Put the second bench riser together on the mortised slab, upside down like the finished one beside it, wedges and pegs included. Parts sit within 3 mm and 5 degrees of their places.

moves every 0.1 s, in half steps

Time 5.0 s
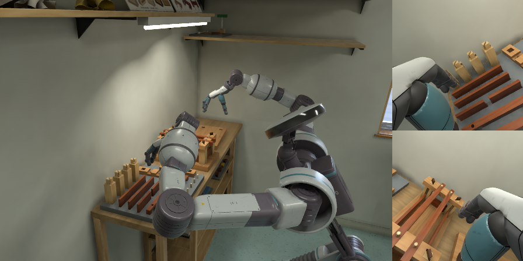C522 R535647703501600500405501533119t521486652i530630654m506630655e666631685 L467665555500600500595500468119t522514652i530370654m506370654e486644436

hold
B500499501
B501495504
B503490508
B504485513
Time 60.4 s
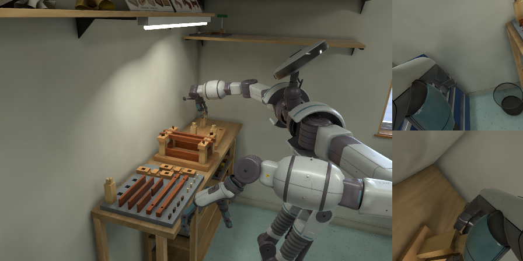C522 R521695826529595492528500596051t521522653i530593655m506593654e596619747 L514665450500600500600500503119t522514652i530370654m506370654e646611407

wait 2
R500498500
hold
R492474502
R480442505
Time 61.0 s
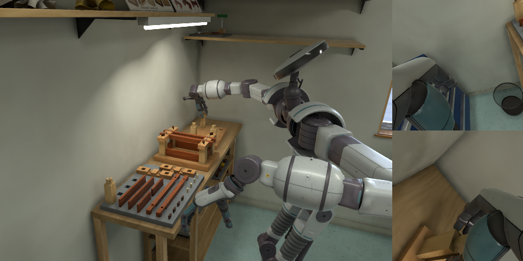C522 R520693826529595492528500596051t521522653i529593655m506593654e596619747 L514665450500600500600500503119t522514652i530370654m506370654e646611407

R478440504
hold
Re502510499
hold
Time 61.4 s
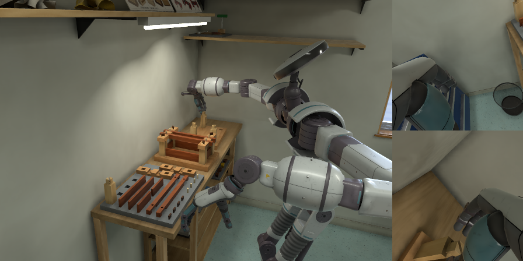C522 R517685826529595492528500596051t521522653i529593655m506593654e594619747 L514666450500600500600500503119t522514652i530370654m506370654e646611407

Re502514499
hold
R502502499e504516498
Re502518499
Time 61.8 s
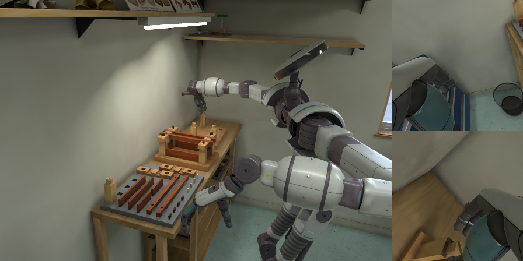C522 R518685827529595492528500596051t521522653i529593655m506593654e594622747 L514665450500600500600500503119t522514652i530370654m506370654e646611407

hold
Re499514498
hold
R502504499e501520497
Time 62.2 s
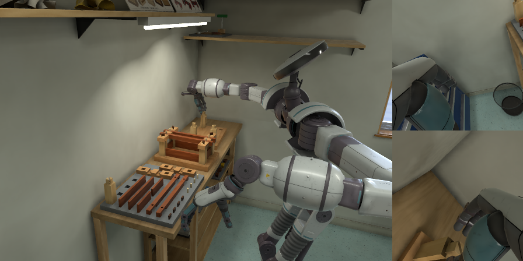C522 R517685827529595492528500596051t521522653i529593655m506593654e594625747 L514665450500600500600500503119t522514652i530370654m506370654e646611407

Re501522497
hold
Re498522496
hold
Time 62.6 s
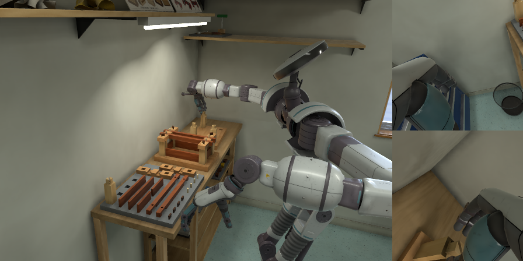C522 R517685827529595492528499596051t521522653i529593655m506593654e594628746 L514665450500600500600500503119t522514652i530370654m506370654e646611407

R502504499e498526496
Re498526496
Re495532494
Re495528494
